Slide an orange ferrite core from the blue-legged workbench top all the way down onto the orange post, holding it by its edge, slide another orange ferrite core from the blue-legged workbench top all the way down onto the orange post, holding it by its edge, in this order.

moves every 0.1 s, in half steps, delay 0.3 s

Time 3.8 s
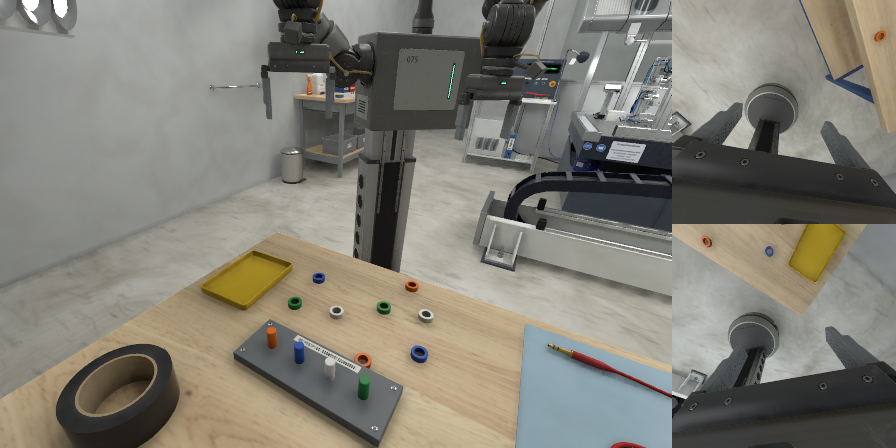C527 R482526416500600500403500476110e448439467 L585537432500600500403500475110e627436473

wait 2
R494500499498502500500
R482498496496504498500
R468498493492508495500
R455500492491512493500
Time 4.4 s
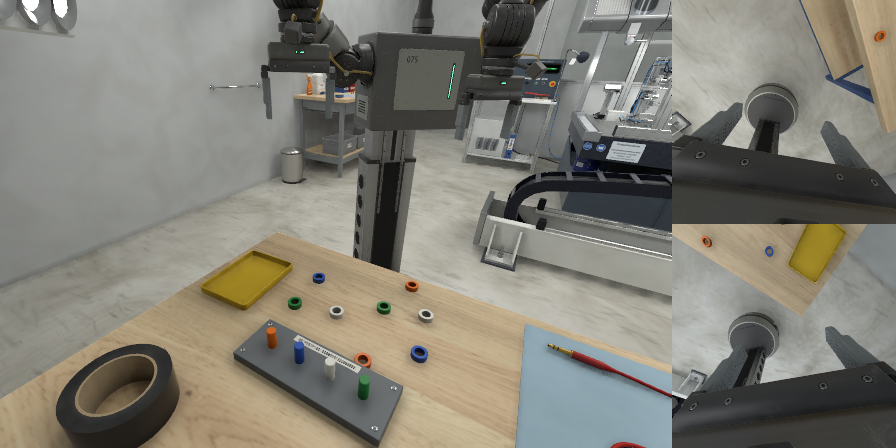C527 R482526416500600500403500476110e448439467 L585537432500600500403500475110e627436473

R445504491489516493500e453526536
R434508492487518491500e446532541
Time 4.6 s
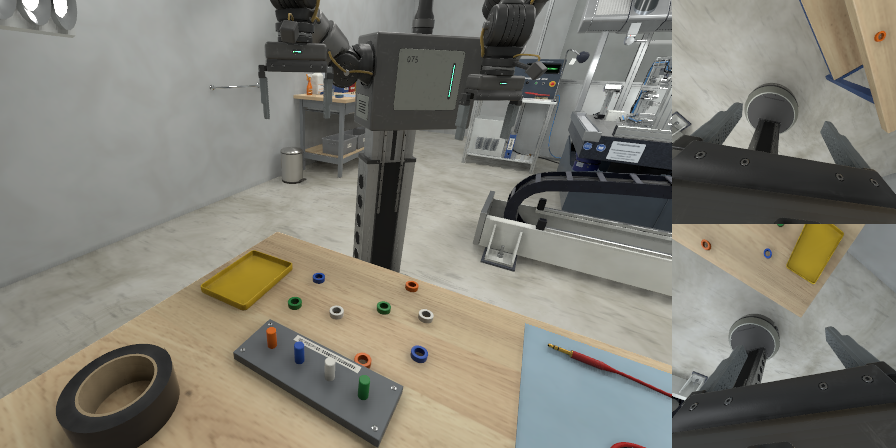C527 R480526416501600498403500477110e446439468 L585537431500600500403500475110e627436473

R430512492485520489500e440542547
R424522493485522487500
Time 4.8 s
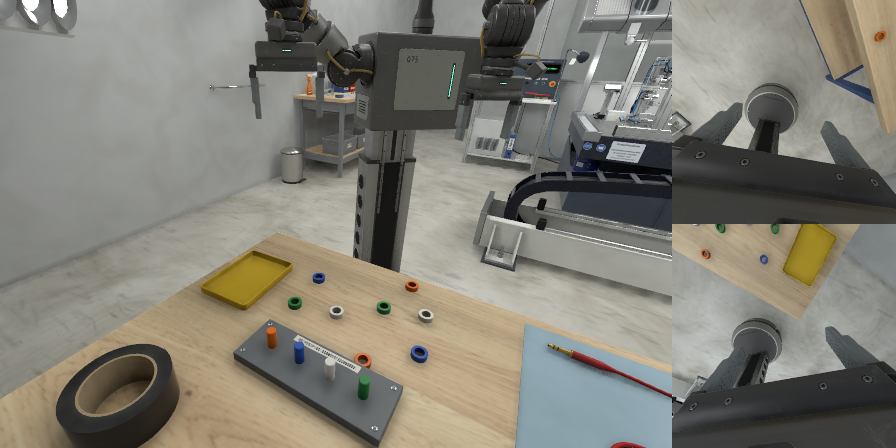C527 R476526415503600495402502481110e443441470 L585537431500600500403500475110e627436473

R424534493485522487500
R428548494487522485500
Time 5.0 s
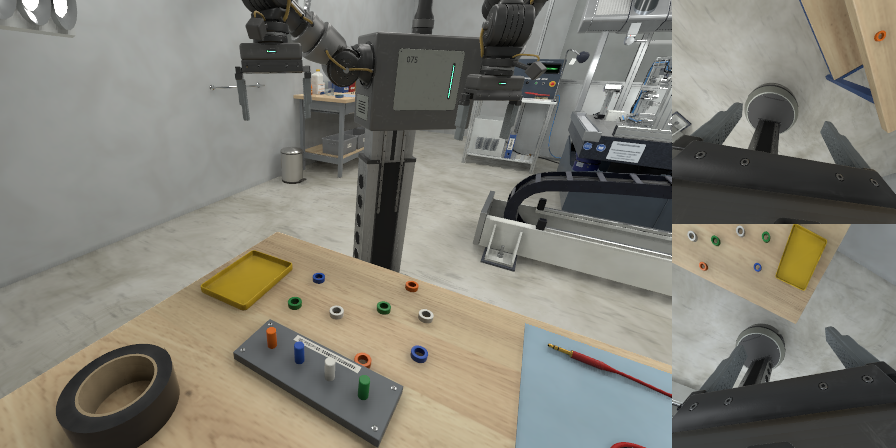C527 R470526414506599490401505487110e438444474 L584537431500600500403500475110e627437473

R438562492487522485500
R455574490489518483500
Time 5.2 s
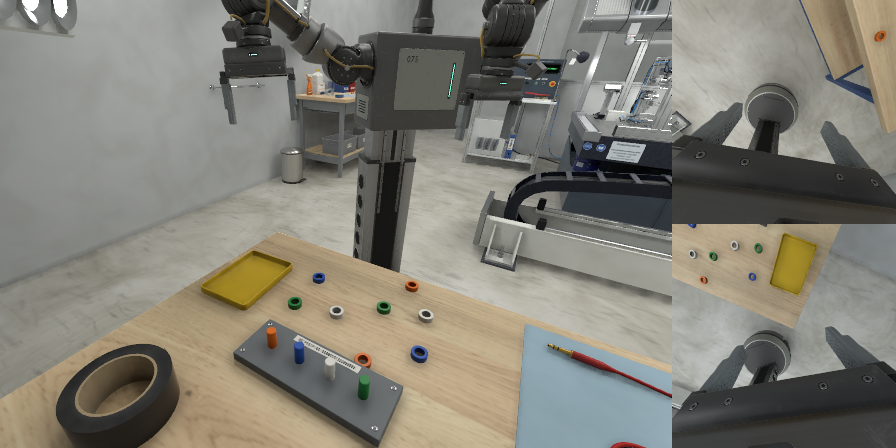C527 R463529414510598485401509494110e431449479 L585537432500600500403500475110e627436473

R473586486489514483500
R494596479491510483500e464626503
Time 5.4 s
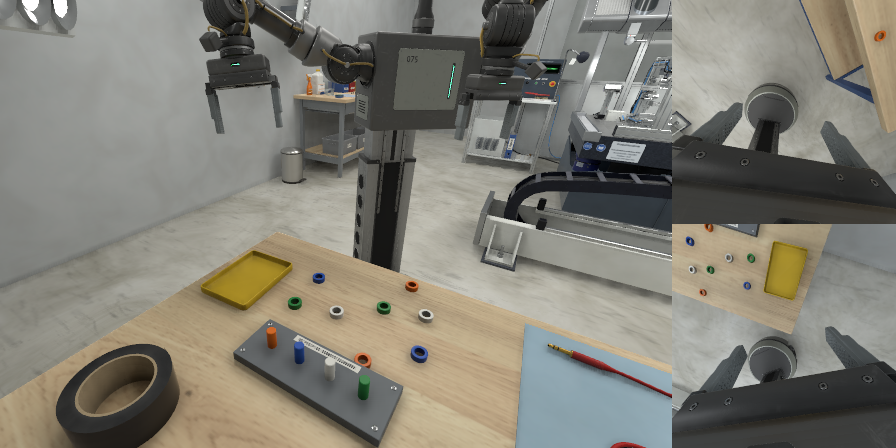C527 R456533413514597480401514501110e424458483 L584537432500600500403500475110e627436473

R518602474493506485500e478634482
R545602464495500486500e491636461
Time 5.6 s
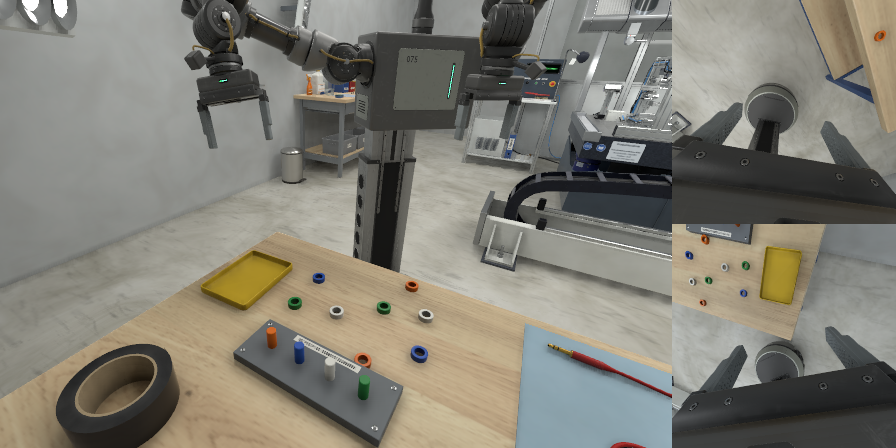C527 R452541412518595476402520506110e418468486 L584537432500600500403500475110e627436473

R570596456495494488500e509628449
R593588450495488491500e522618434
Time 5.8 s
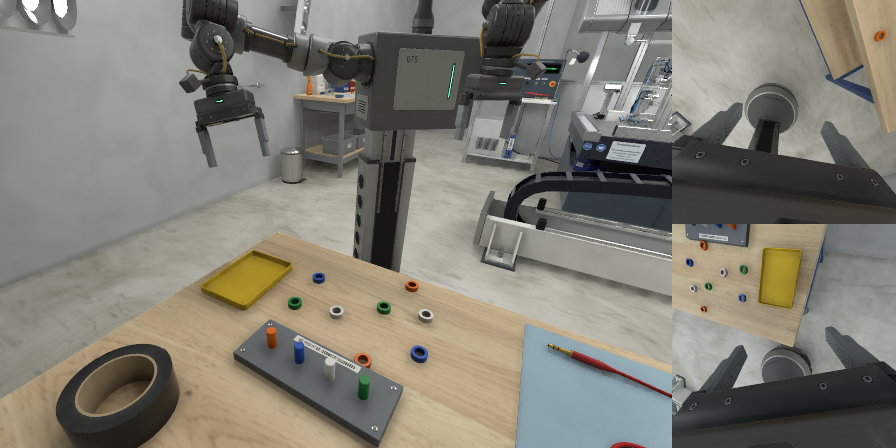C527 R451550410523593472404526508110e415480487 L584537432500600500403500475110e627436473

R611576446494482495500e537604421
R626558441492478499500e553588406
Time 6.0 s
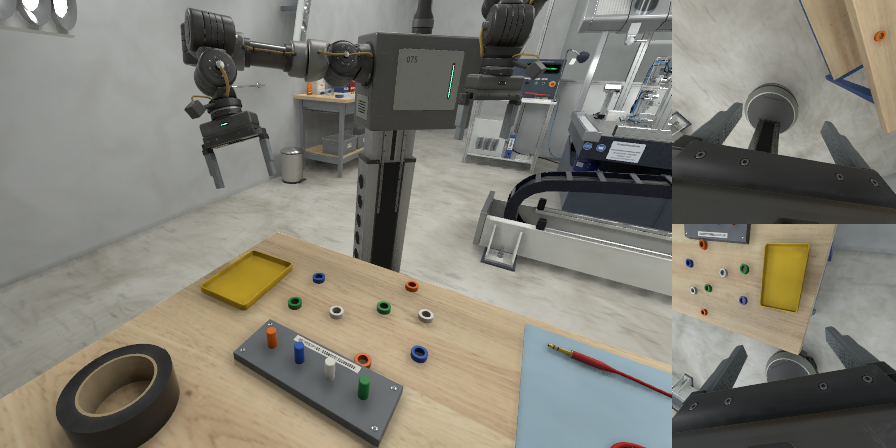C527 R456560406527592471405531507110e414493484 L584536432500600500403500475110e627436473

R634542440490474503500e563568401
R638528442487472507500e571548400
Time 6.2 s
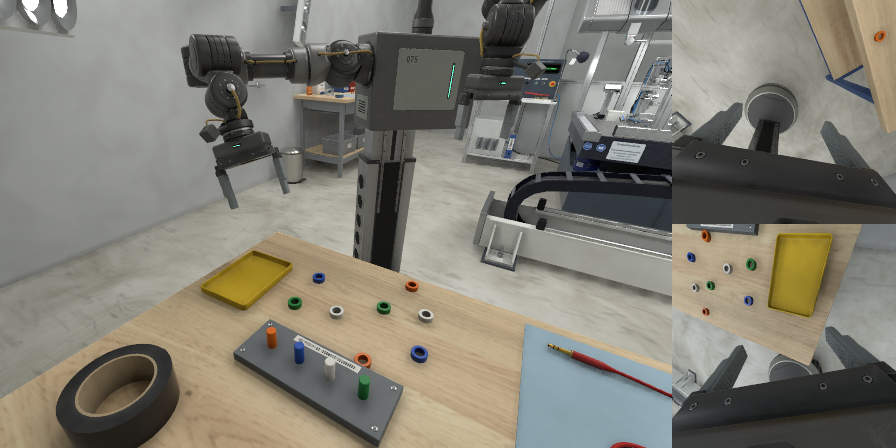C527 R465568402531590471406533503110e415505478 L584537431500600500403500475110e627436473

R638512444487470509500e577532401
R631498448485472513500e581512403
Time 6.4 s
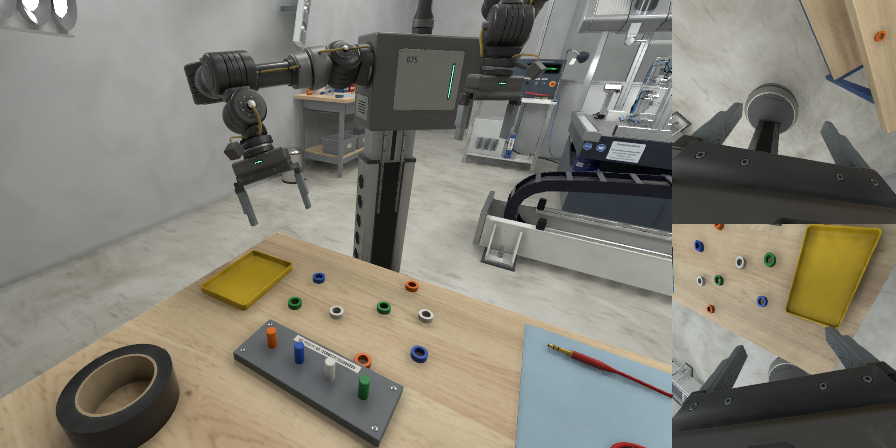C527 R477574396534590471406534495110e420514469 L584537431500600500403500475110e627437473

R625488453483472514500e582498409
R612480458480472516500e577486421
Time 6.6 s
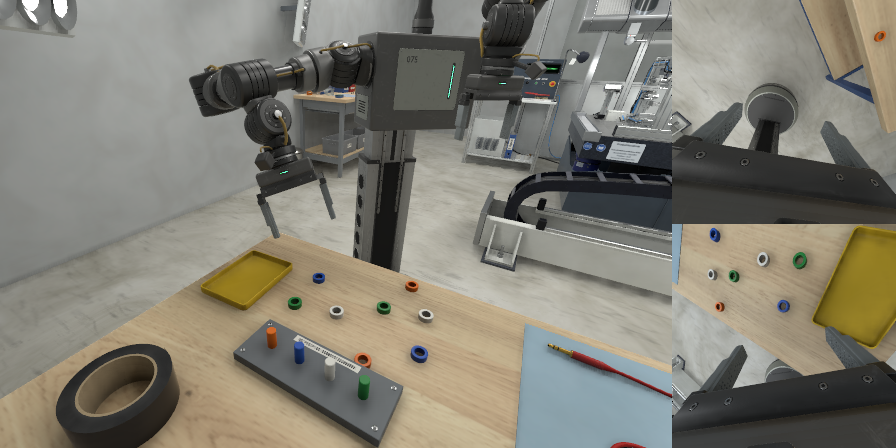C527 R490576390534589471406531484110e427519459 L584537431500600500403500475110e627436473

R600474463482474516500e575478430
R587470468482478516500e572474438
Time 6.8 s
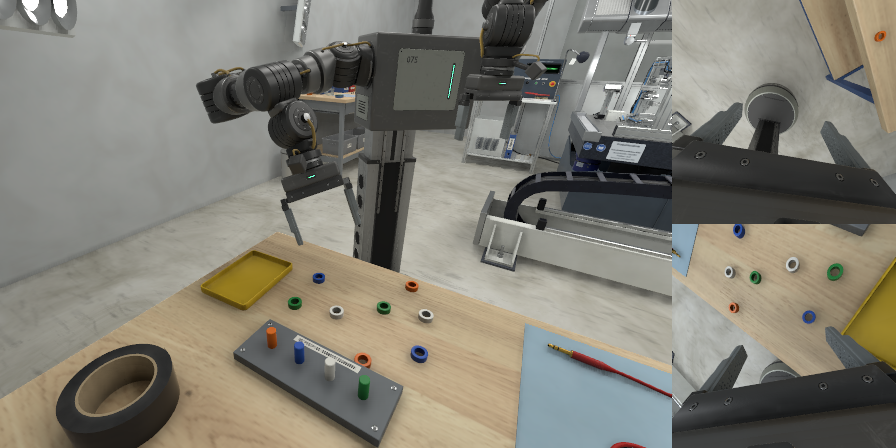C527 R502576385533589470407526474110e434521450 L584537431500600500403500475110e627437473

R575470473482480516500e563472449
R560472477485484515500e556474459
